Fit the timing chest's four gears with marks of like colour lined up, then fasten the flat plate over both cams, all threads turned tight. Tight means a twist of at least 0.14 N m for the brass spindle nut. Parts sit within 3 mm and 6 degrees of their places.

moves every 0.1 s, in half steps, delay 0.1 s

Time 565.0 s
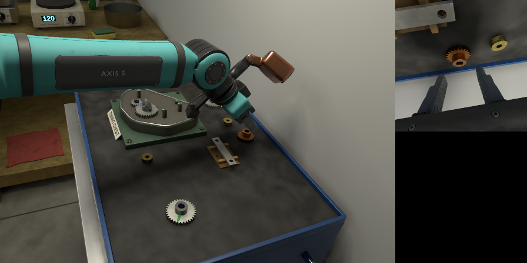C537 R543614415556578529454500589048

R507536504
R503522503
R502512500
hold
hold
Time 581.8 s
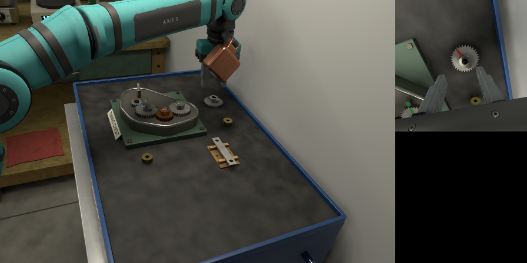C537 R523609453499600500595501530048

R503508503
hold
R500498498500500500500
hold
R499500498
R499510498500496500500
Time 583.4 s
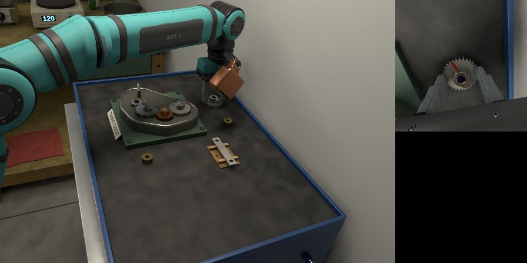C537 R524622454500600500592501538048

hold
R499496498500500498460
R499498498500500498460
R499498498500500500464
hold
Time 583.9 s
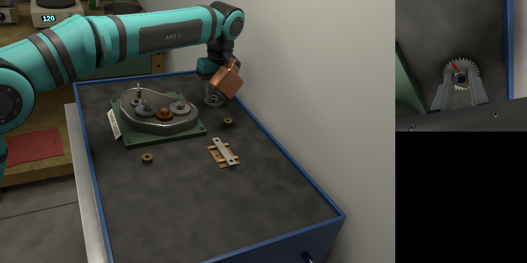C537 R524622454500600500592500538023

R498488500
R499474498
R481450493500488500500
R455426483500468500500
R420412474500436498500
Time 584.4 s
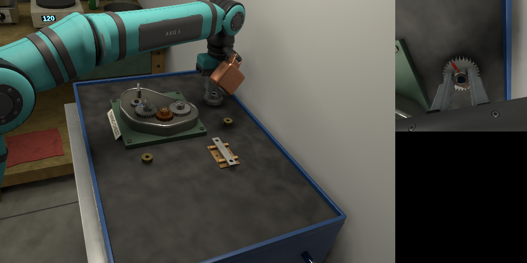C537 R523617454499600499591501542023

R389412465502406499500
R372422458502384500500
R365436455500374500500
R371448456500370500500
R378458460500370500500
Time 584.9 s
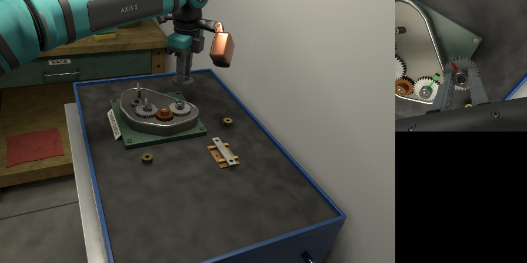C537 R498601446500600500536500593023

R392470463500370500500
R405480468500370500500
R422490475500370500500
R437498478500370500500
R455504483500382500500
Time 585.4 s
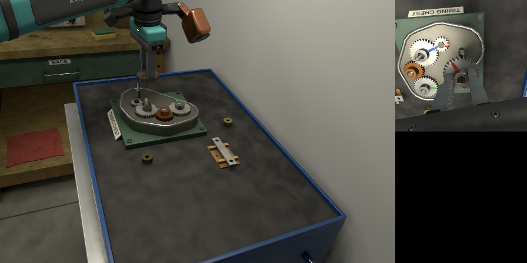C537 R476596440501600500441501581023

R474508489500404502500
R487508493500434502500
hold
R499498498502488500500
hold
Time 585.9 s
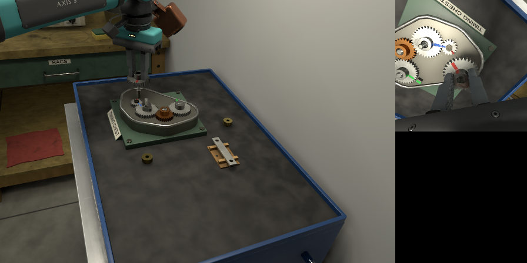C537 R472598438500600499407500536023

hold
hold
R499498498500498500500
R499502498
R499504498
R500508500500498500500
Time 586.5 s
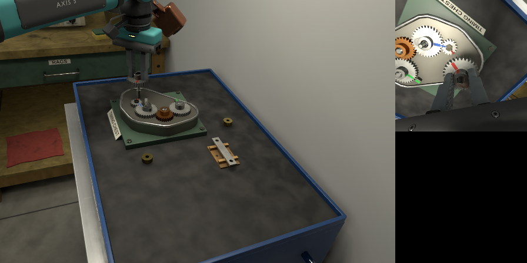C537 R472598438500600500406500535023

R499508498
R499510498
R499510498
R499510498
R500510498
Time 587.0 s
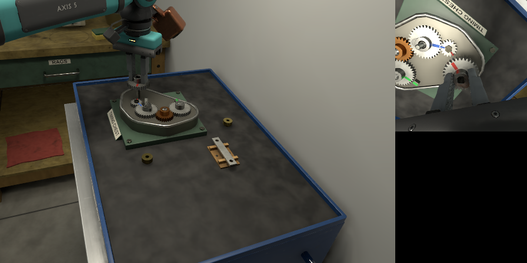C537 R472601438500600500406500534023

R499508498
R499508498
R499510498
R499510498
R500510498
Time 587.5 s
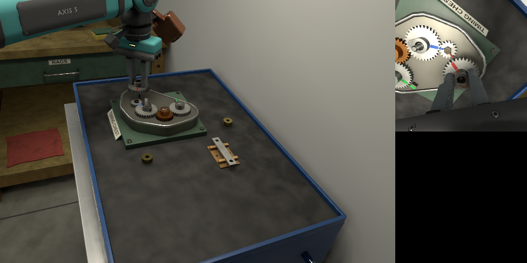C537 R472604438500600500406500534023

R499508498
R499510498
R499510498
R499510498
R499510498
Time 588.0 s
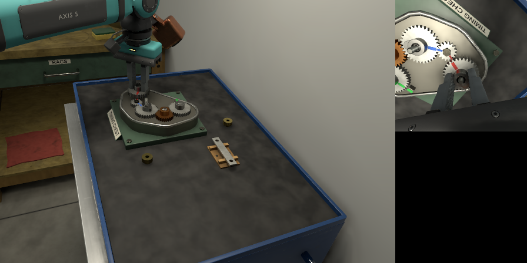C537 R472607438500600500406500534023

R499510498
R499510498
R499508498
R499506498
hold
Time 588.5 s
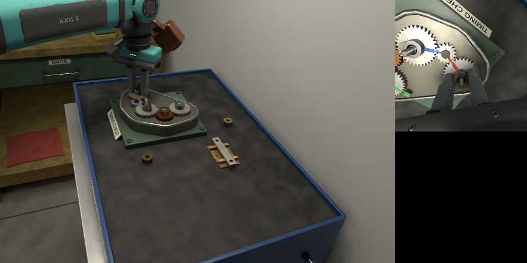C537 R472610438500600500406500534023

R499500498
hold
hold
R499496498
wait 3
R499498498500500500512
hold
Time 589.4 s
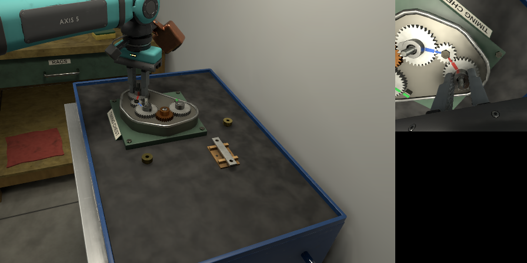C537 R472610438500600500406500534023

hold
hold
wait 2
R499484498500498500500
R501466496500494500500
R514434487500488500500
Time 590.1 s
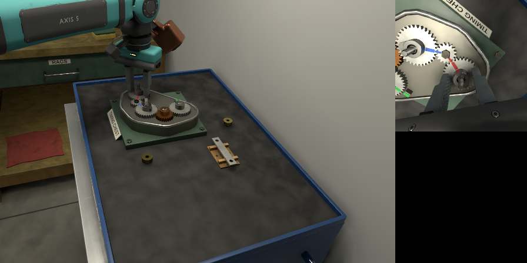C537 R472609438500600500406500533035

R534414471500482500507
R569424445500476500500
R599448423500468500500
R617480407500460500500
R623500402500454500500
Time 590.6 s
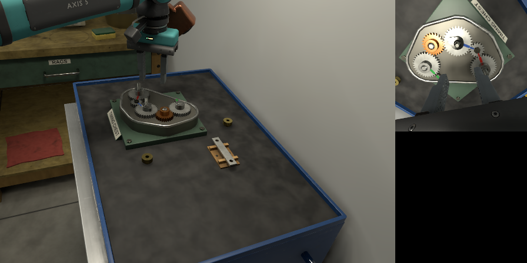C537 R485595429500600500401500516042

R623516400500450498500
R625526403499450498500
R622538404499454498500
R619546408498458500500
R605550417498466500500
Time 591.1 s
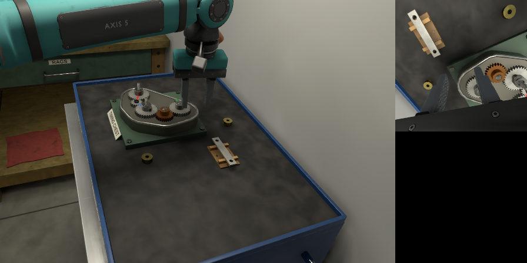C537 R512600408500600500402500480042

R587552429498474500500
R559544451500482498500
R534536471500488498500
R515520487
hold
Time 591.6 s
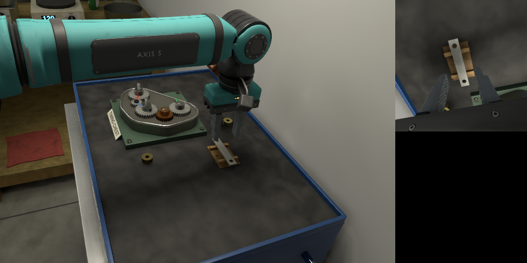C537 R527610396500600501407500464042

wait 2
R496498499
hold
R498504500
R498516500
R498530500500498500500
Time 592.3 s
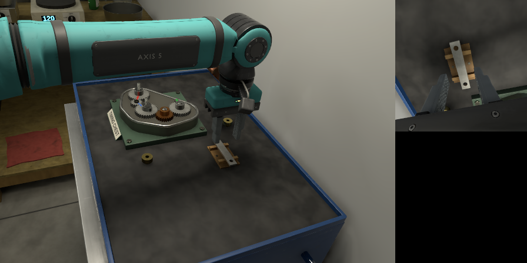C537 R527611395500600500407500464042

R498542501
R498542501
R498538500
R498526500
R496516499
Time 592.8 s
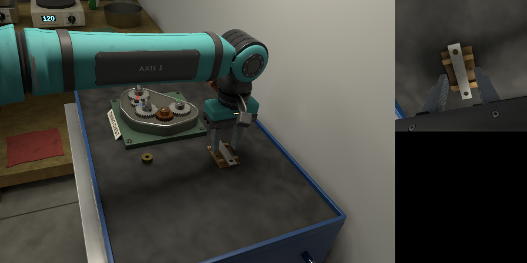C537 R528620396500600500407500463042

hold
hold
hold
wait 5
R498498501500500500460
R498498501500500500460
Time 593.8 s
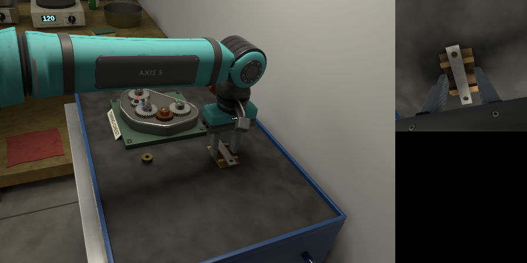C537 R527622396500600500407500463042

R498498500500500500460
hold
hold
R498496500
R498488501
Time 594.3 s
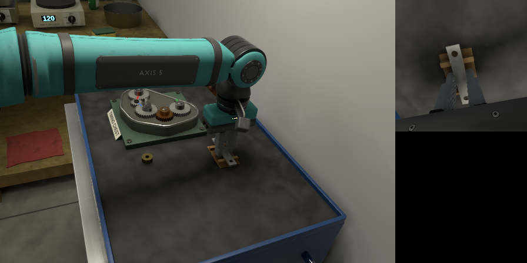C537 R527622396500600500407500463017

R496474501
R479454511
R449436531
R415424551
R391422568
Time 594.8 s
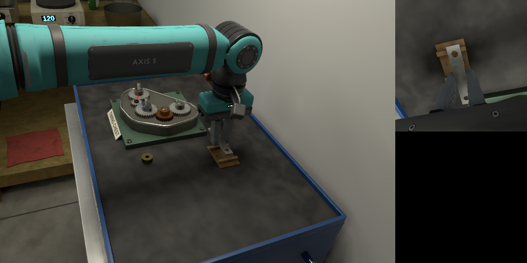C537 R522614399500600500407500463017

R379426575
R371432580
R368442583
R366452585
R371470580
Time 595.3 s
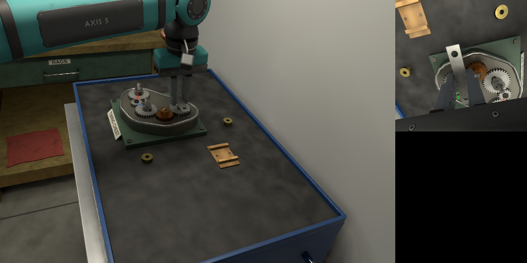C537 R499600414501600500407501463017

R381492572
R408514556
R444528536
R473528516
hold
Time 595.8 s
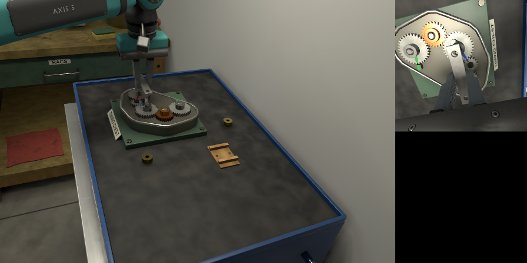C537 R476600429500600500407500463017

hold
hold
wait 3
R501498496
hold
hold
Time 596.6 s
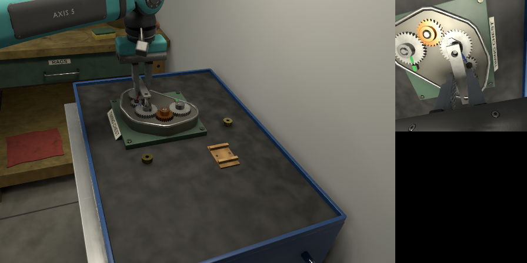C537 R475602429500600500407500463017

hold
R498498500
R498500500
R496504499500502500500
R498508500
R499510498
R499510498
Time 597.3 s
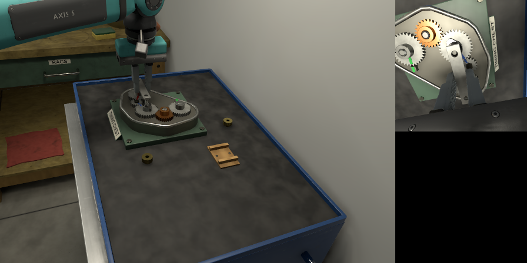C537 R475603430500600500407500464017

R499510498
R499508498
R499510498
R499510498
R499510498
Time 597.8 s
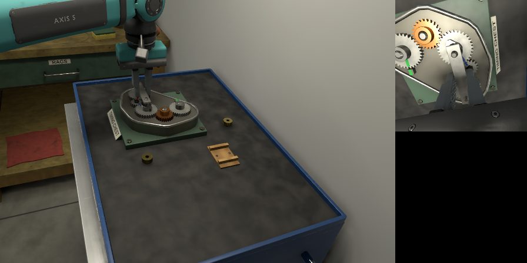C537 R475606429500600500407500464017

R498510500
R498510500
hold
R499502498
hold
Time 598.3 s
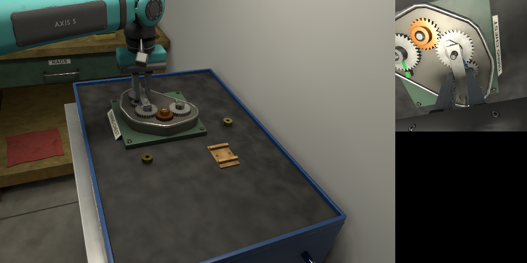C537 R475608430500600500407500464017

hold
R499500498500500500513
hold
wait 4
R499482498500490500500
R500464492500478500500
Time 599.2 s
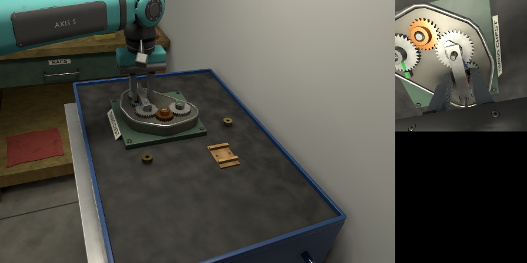C537 R475608430500600500407500464030

R507444463500458500500
R513438429500438500518
R520448394500418500500
R523468374500404500500
R525496366500396500500
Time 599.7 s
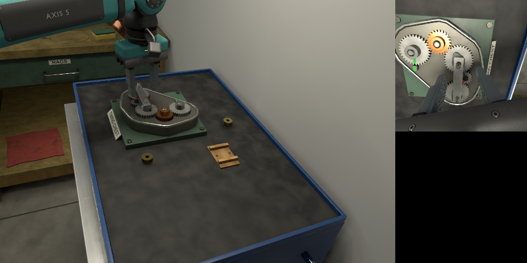C537 R477598420500600500425500434048

R527516366498394500500
R524538378498398500500
R519556396498406500500
R513562423498424500500
R507556454498446500500
